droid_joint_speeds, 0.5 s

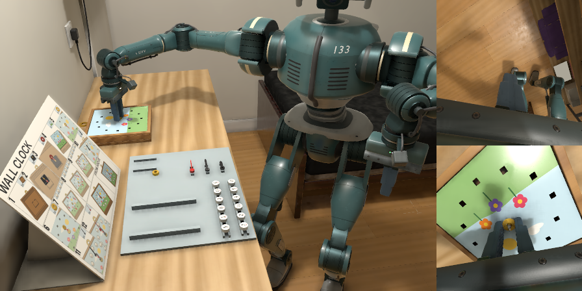R joints 107 104 -108 85 -94 88 -124, 271 -652 54, 0 0 -100, 97 25 0, 20. L joints 96 59 -86 111 97 -97 -132, 421 260 148, -1 0 -100, -8 -100 0, 0. Torso joints 321. Base. Camera 1197 288 690, -74 -43 -52, -48 87 -3

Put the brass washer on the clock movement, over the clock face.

[0.02, 0.00, -0.04, -0.01, 0.00, -0.02, 0.00, 1.00, 0.00, 0.00, 0.00, 0.00, 0.00, 0.00, 0.00, 1.00, 0.001, 0.000, 0.000, 0.000]
